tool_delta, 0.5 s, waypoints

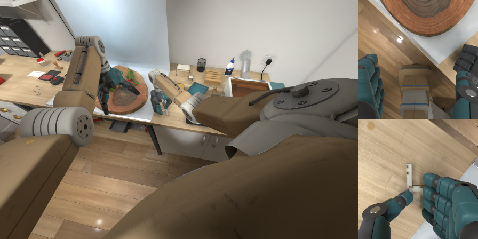R -122 684 579, 2 100 1, -94 2 -33, 19, tips 0 -24 180, 43 20 184, 14 20 184, -14 20 184, -43 20 184. L -323 480 467, 0 100 0, 82 0 57, 156, tips 0 97 180, 43 -93 183, 14 -93 183, -14 -93 183, -43 -93 183. Camera 711, 0 83 56, 100 0 0

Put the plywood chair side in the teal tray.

R502497502501501500483t500520492i500492497m500492497r500492497l500492497 L500501500
